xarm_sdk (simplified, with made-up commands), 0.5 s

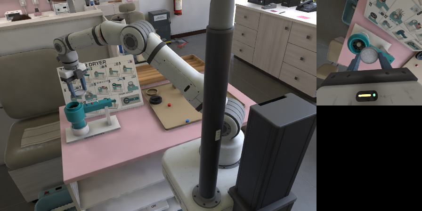R 580 437 233, -1 -1 -100, 53 -85 0, 55. Base. Camera -456 427 771, 78 -28 -56, -38 -92 -6
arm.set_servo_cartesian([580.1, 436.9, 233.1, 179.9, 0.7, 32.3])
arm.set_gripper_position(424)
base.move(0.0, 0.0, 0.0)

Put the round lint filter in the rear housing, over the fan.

arm.set_servo_cartesian([572.6, 481.7, 202.0, 180.0, 0.5, 37.2])
arm.set_gripper_position(359)
base.move(0.1, 0.0, 0.0)
